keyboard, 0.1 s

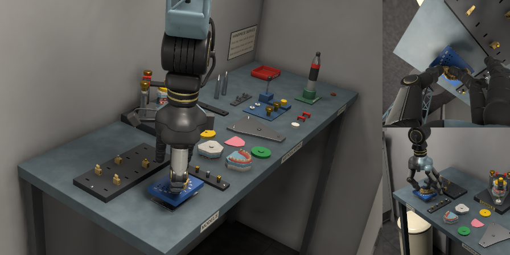R 16 531 809, 1 100 0, -8 0 100, 10, tips 0 -18 175, 30 95 176, 0 16 178, -30 98 175. Camera 589, 4 45 89, 100 -9 0

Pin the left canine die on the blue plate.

-
